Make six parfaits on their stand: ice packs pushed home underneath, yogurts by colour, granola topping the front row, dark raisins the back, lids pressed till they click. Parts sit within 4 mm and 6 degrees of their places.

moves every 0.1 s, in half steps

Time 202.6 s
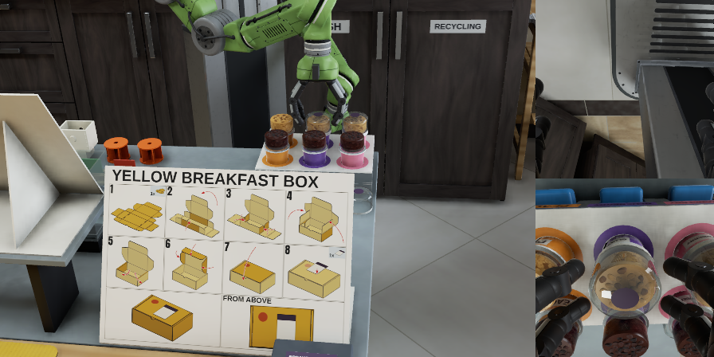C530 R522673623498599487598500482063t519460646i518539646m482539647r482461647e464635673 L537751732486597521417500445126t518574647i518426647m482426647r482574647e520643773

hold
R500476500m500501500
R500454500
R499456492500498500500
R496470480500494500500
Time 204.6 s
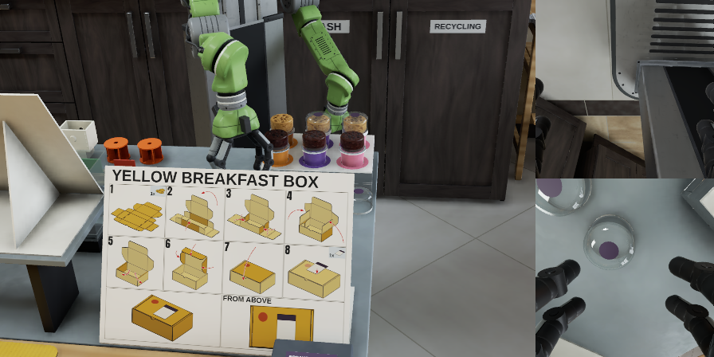C530 R478681576508599488585499552071t518457646i518544646m482544646r482456647e460633658 L537751732486597521417500445126t518574647i518426647m482426647r482574647e520643774

R470548501498492500500e493510511
R486528503498496500500
hold
hold
hold
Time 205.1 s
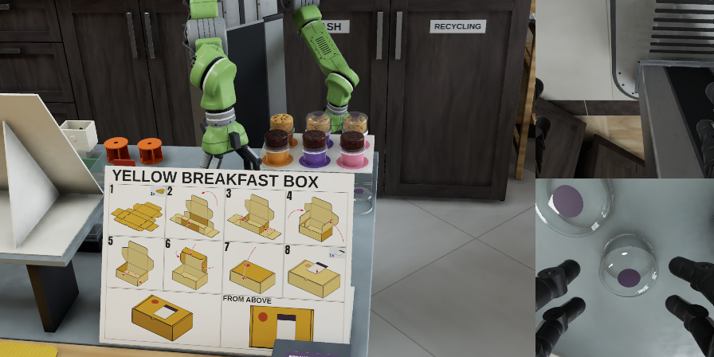C530 R472690576508599489582500557071t518457646i518544646m482544646r482456647e459634659 L537751732486597521416500445126t518574647i518426647m482426647r482574647e520643773

hold
hold
R504518500t500506500i500494500m500494500r500506500
R508534501t500512500i500488500m500489500r500511500
R506538501t500512500i500488500m500488500r500512500
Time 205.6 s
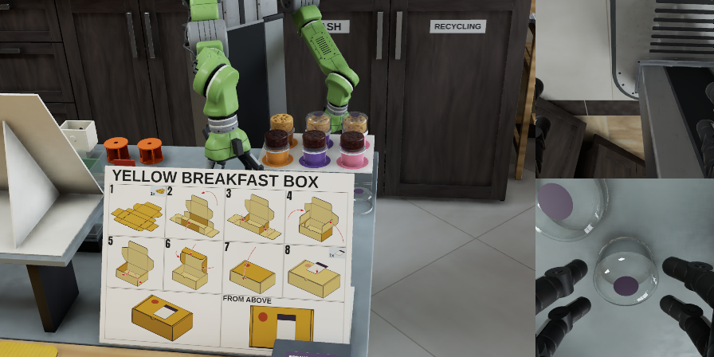C530 R473694576508599489582500557055t518465646i518536646m482537646r482463647e459636659 L537751732486597521416500445126t518574647i518426647m482426647r482574647e520643773

R502534500t500511500i500488500m500488500r500512500
R502522500t500511500i500488500m500488500r500512500
Rt500499500i500500501m500500501r500512500
Rt500505499i500492498m500492498r500508498
Rt500512496i500481494m500481494r500516494
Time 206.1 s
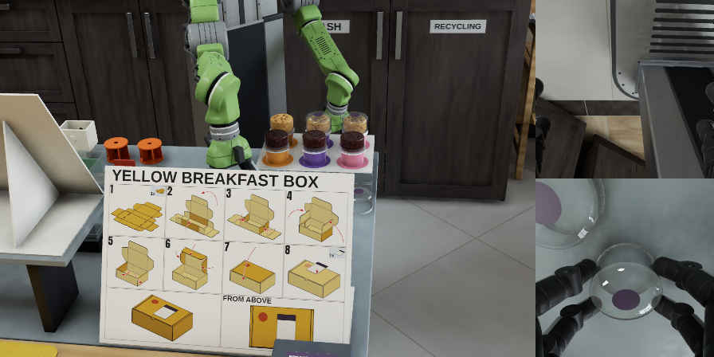C530 R474698575508599488582500557044t518471646i518530646m482531647r482471647e459637659 L537751732486597521416500445126t518574647i518426647m482426647r482574647e520643773

R500504502t500518495i500473491m500473491r500524491
Ri500475492
hold
hold
R508476503500502500500
R520450504500506500500
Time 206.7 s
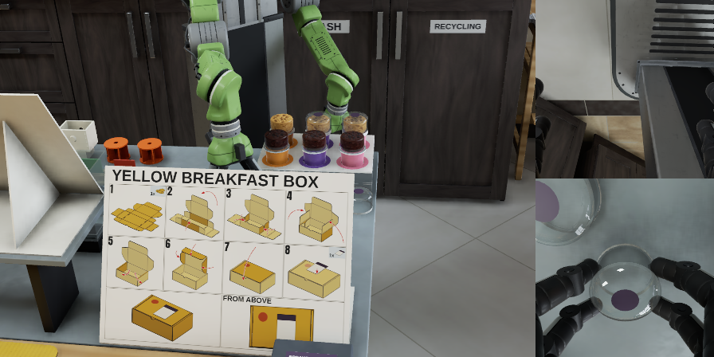C530 R475695576508599488583500556041t519472646i518529646m482529646r482472646e459637659 L537751732486597521417500445126t518574647i518426647m482426647r482574647e520643773

R538428504500512500500
R554418507500516500500
R567416510500518500500
R575422515502522500500
R578430524502524500500
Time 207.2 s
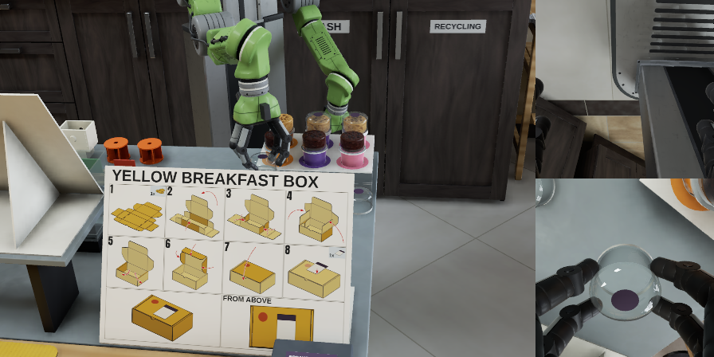C530 R491674579505599487591501541041t519472646i518529646m482529646r482472646e463631658 L537751732486597521416500445126t518574647i518426647m482426647r482574647e520643773

R579436532500524498500
R578444546500526498500e519476510 Le500502500
R570452563502528500500
R553462581502530500500
R531470593500530498500
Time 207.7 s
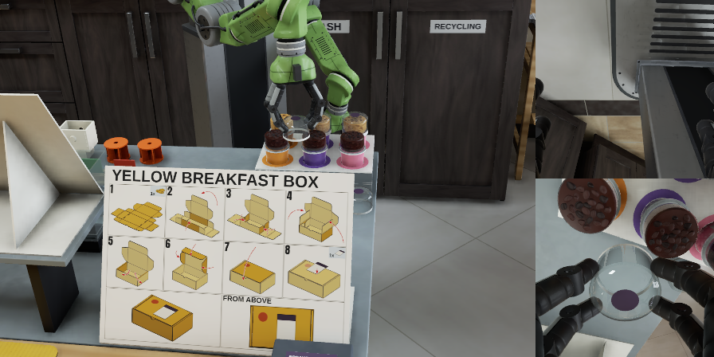C530 R508662593502599486598501519041t519472646i518529646m482529646r482472646e467626663 L537751732486597521416500445126t518574647i518426647m482426647r482574647e520643773

R508480601502530498500
R488490603502530500500
R472506600502532500500
R465518593502530500500
R467522573504524500500
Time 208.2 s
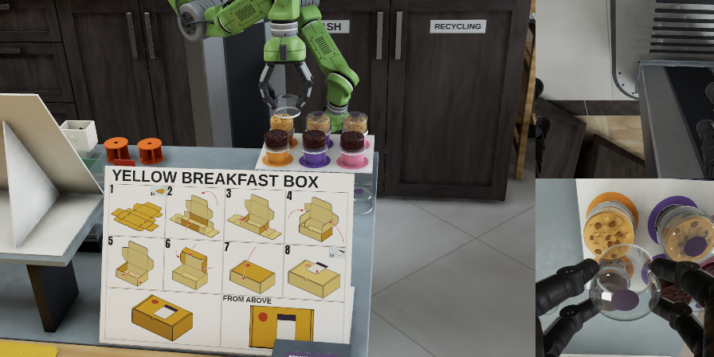C530 R503661622499599485599500488041t519472646i518529646m482529646r482472646e455628680 L537751732486597521416500445126t518574647i518426647m482426647r482574647e520643773

R473522552504516500500
R485516527502508500500
hold
hold
hold
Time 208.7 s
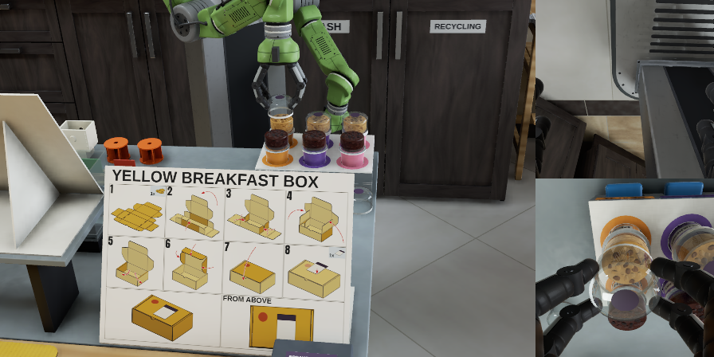C530 R500663626498599486598500483041t519472646i518529646m482529646r482472646e450630685 L537751732486597521416500445126t518574647i518426647m482426647r482574647e520643773

R502508500502500500500
R504518498504500500500
R502532498
R500542498
R500538500
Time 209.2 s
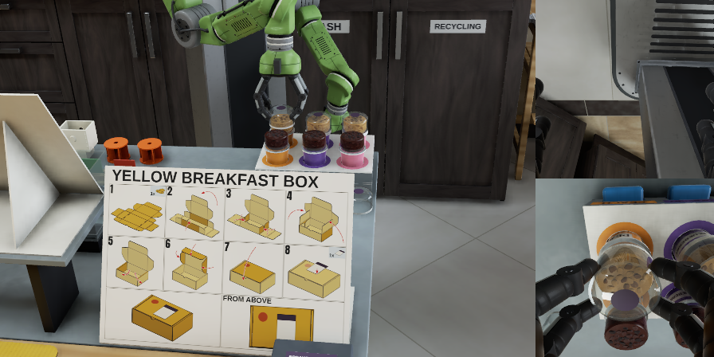C530 R501671626497599488598500483041t519472646i518529646m482529646r482472646e450634684 L537751732486597521416500445126t518574647i518426647m482426647r482574647e520643773

R500526500
R500512500
Rt499517495i501476493m501476493r501524493
hold
hold
R500508500
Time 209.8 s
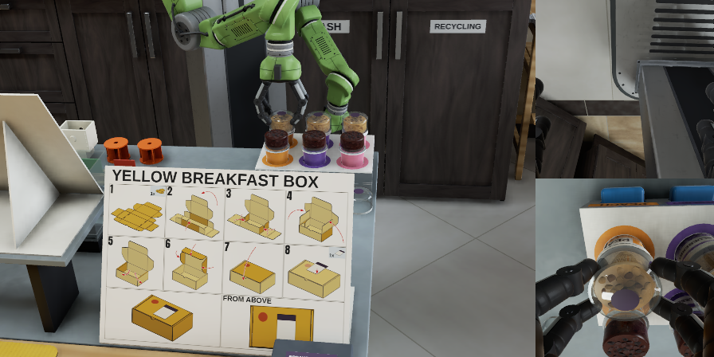C530 R501673626498599488598500483042t519472646i518529646m482529646r482471646e450636685 L537751732486597521416500445126t518574647i518426647m482426647r482574647e520643773

R500516500
R500522500
R498526500
R500526500
Re493504507
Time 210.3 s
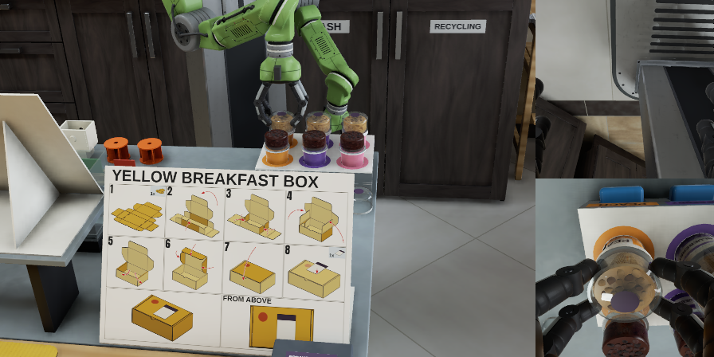C530 R501674626498599486598500482042t519471646i518529646m482529646r482471646e450637685 L537751732486597521416500445126t518574647i518426647m482426647r482574647e520643773

hold
R498524500
R498522500t500513497i500482495m500482495r500519495
R498512500t500504499i500494499m500493499r500507499
R498502500t500499500i500501500m500501500r500500501
R500500500t500499500r500499500
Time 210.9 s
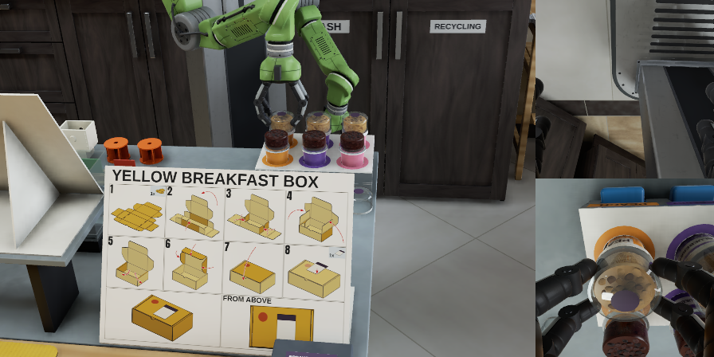C530 R501674626498599487598500483044t519470646i518530646m482531646r482470647e450636685 L537751732486597521417500445126t518574647i518426647m482426647r482574647e520643773

Rt500498500i500501500m500501500r500499500
Rt500498500i500502500m500502500r500498500
Rt500495500i500505500m500505500r500494500
Rt500489500i500513500m500512500r500487499
Rt500489501i500511501m500513501r500488500
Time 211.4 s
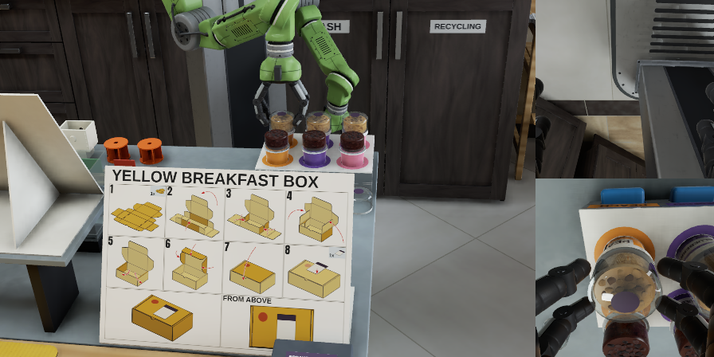C530 R501674626498599488598500483053t519465646i518534646m482535646r482465647e450636685 L537751732486597521416500445126t518574647i518426647m482426647r482574647e520643774

Rm500508500r500493500
hold
R500490500
R500464500
R500446498
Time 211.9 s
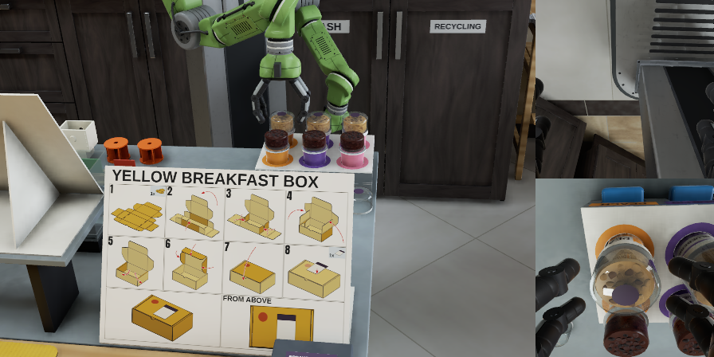C530 R501671626498599488598500483072t519456647i518544647m482544646r482456647e450634685 L537751732486597521416500445126t518574647i518426647m482426647r482574647e520643773

R503450492500498500500m500499500
R512466477500494500500
R525482446500486500500
R530494416500478500500e549488446 Le500502500
R524502398500472500500
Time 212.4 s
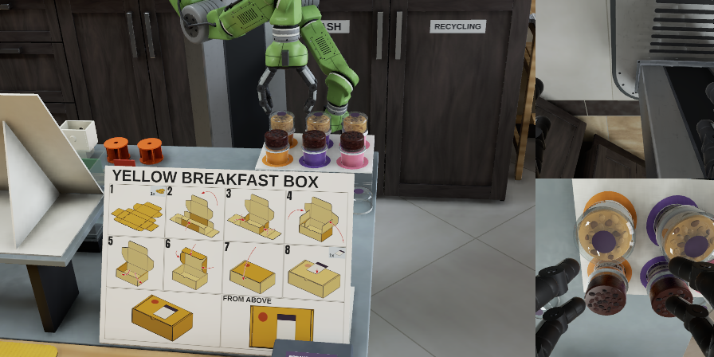C530 R505662616499599488600500493072t519456647i518544647m482544646r482456647e458629676 L537751732486597521417500445126t518574647i518426647m482426647r482574647e520643774

R504508394498470500500
R474512397496470500500
R442516412496470498500
R416520434498470498500
R400526452498470500500
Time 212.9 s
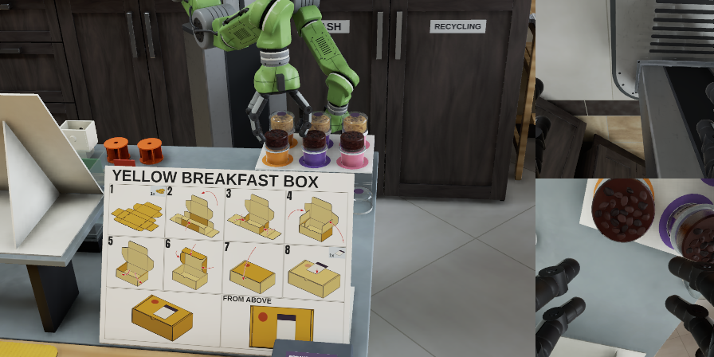C530 R497666591503599488598500521072t519456647i518544647m482544646r482456647e464629664 L537751732486597521416500445126t518574647i518426647m482426647r482574647e520643774

R395530468496470500500
R391536480498472500500
R395542488498474502500
R398552494498474502500e482510516
R404562499498474502500e485512515
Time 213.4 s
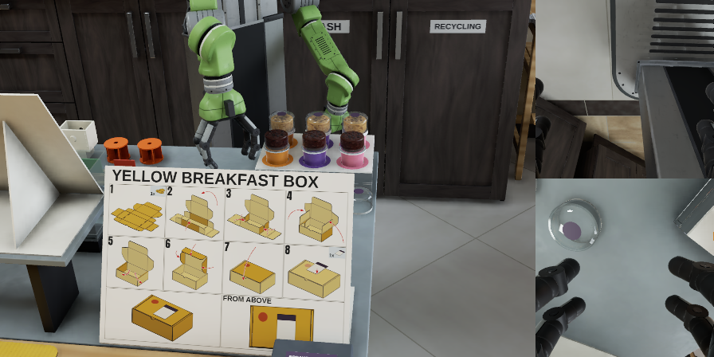C530 R468677584507599488589499546072t519456647i518544647m482544646r482456647e458632666 L537751732486597521417500445126t518574647i518426647m482426647r482574647e520643773

R415564502498478502500e489514509
R438558502498484502500
R462542502498490502500
R484522502
hold
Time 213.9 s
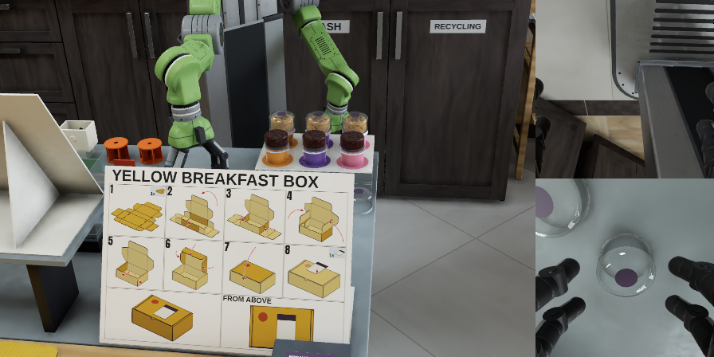C530 R454690584508599488582500557072t519456647i518544647m482544646r482456647e456635668 L537751732486597521417500445126t518574647i518426647m482426647r482574647e520643774

hold
hold
hold
R502516500t499501500i500498500m500498500r500502500
R504534498t499507500i500493500m500493500r500507500
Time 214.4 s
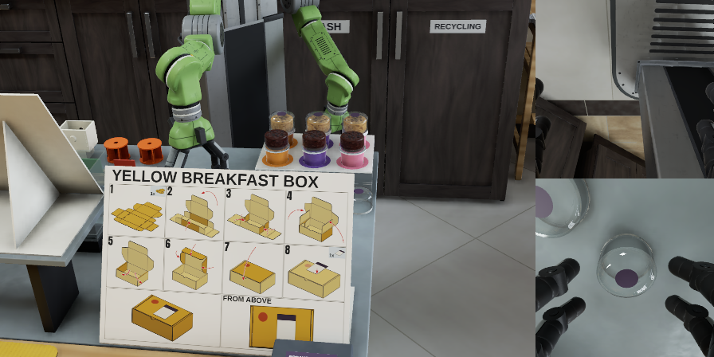C530 R454690584508599488582501557072t519456647i518544647m482544646r482456647e456635668 L537751732486597521416500445126t518574647i518426647m482426647r482574647e520643774

R504540498t500511500i500488500m500488500r500512500
R502534498t500512499i500488500m500488500r500512500
R502522500t500512499i500488500m500488500r500512500
Rt500512500i500488500m500488500r500512500
Rt500501500i500498500m500499500r500501500
